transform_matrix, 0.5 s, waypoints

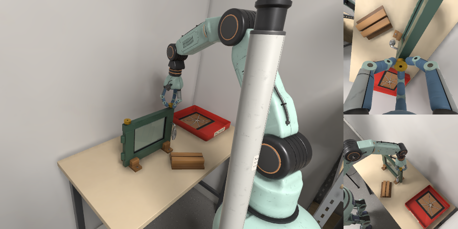R 533 18 1012, 0 0 -100, 97 22 0, 23, tips 0 -19 146, 18 10 146, -16 10 146. Base. Camera -270 519 1450, 75 -48 -46, -48 -87 11
matrix: -0.225 0.974 -0.005 0.533 0.974 0.225 0.004 0.018 0.005 -0.004 -1.000 1.012; gripper: 0.023; thumb: 0.000 -0.019 0.146; index: 0.018 0.010 0.146; middle: -0.016 0.010 0.146
base: 0.000 0.000 0.000

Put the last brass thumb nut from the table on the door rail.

matrix: 0.819 0.573 -0.001 0.534 0.573 -0.819 0.006 0.018 0.002 -0.005 -1.000 1.011; gripper: 0.009; thumb: 0.000 -0.009 0.142; index: 0.004 0.004 0.140; middle: -0.004 0.001 0.140
